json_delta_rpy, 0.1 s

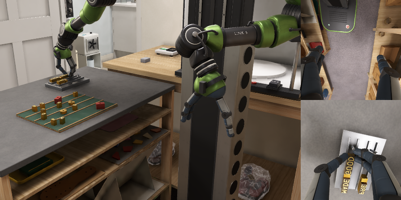R 22 -797 47, -18 2 -98, -41 91 10, 12, tips 0 -15 145, 12 13 147, -12 14 147. L 224 188 139, 0 0 -100, 0 100 0, 126, tips 0 75 145, 12 -74 147, -12 -74 147. Base. Camera 955 642 533, -69 -63 -36, -68 74 0

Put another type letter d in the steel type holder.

{"right": {"grip": 0.00}}
